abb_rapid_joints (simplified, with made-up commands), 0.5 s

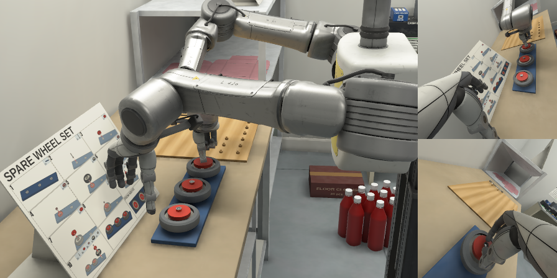R joints 103 25 -101 97 -86 98 -12, 488 -39 68, -1 1 -100, 18 -98 -1, 5, tips 17 35 122, 19 66 124, 7 47 80, -11 43 71. L joints 63 111 -58 121 123 -51 -23, 501 444 231, 0 0 -100, -71 70 0, 104, tips 9 10 133, 25 -112 135, 6 -113 135, -11 -113 131. Torso joints 656. Base. Camera 186 1227 708, 20 -89 -41, -98 -20 -4
T_ROB_R: MoveAbsJ [102.6,25.4,-101.2,97.4,-85.7,97.8,-12.3], v10, fine, tool0;
T_ROB_R: g_MoveTo 4.9;
T_ROB_R: Set_thumb [17.1,35.3,122.4];
T_ROB_R: Set_index [18.7,66.2,123.9];
T_ROB_R: Set_middle [6.6,46.7,79.9];
T_ROB_R: Set_ring [-10.8,43.3,71.3];
T_ROB_L: MoveAbsJ [63.3,111.4,-57.6,120.9,123.2,-50.7,-22.5], v10, fine, tool0;
T_ROB_L: g_MoveTo 103.7;
T_ROB_L: Set_thumb [8.8,10.0,133.1];
T_ROB_L: Set_index [24.9,-112.5,134.8];
T_ROB_L: Set_middle [6.5,-112.6,135.3];
T_ROB_L: Set_ring [-11.3,-113.2,131.3];
Set_torso [656.3];
Set_base [0.0,0.0,0.0];

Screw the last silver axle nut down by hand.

T_ROB_R: MoveAbsJ [107.8,34.6,-104.2,120.8,-116.5,78.0,-49.7], v200, fine, tool0;
T_ROB_R: g_MoveTo 5.0;
T_ROB_R: Set_thumb [17.1,35.9,122.3];
T_ROB_R: Set_index [18.4,65.4,123.8];
T_ROB_R: Set_middle [6.5,46.9,80.2];
T_ROB_R: Set_ring [-10.8,43.4,70.7];
T_ROB_L: MoveAbsJ [63.3,111.4,-57.7,120.9,123.1,-50.6,-22.5], v10, fine, tool0;
Set_base [0.0,-0.2,0.0];
